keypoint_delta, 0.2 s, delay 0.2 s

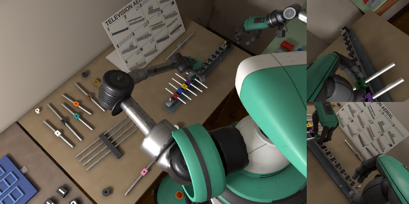R 398 848 778, -8 100 2, -94 -8 33, 24, tips 15 28 124, 24 67 125, 6 66 125, -10 40 66, -21 39 60. L 184 969 673, 1 100 3, -68 2 -74, 17, tips 14 -32 124, 24 -63 126, 6 -63 126, -10 -43 56, -22 -42 51. Base. Camera 1835, 0 87 48, 100 0 0

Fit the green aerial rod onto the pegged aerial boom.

R500500500496499502504500499t500501500i500500500m500499500r500500500l500500500 L499481500494501493506501506t500508500i500498500m500498499r500500500l501501501 B500500500
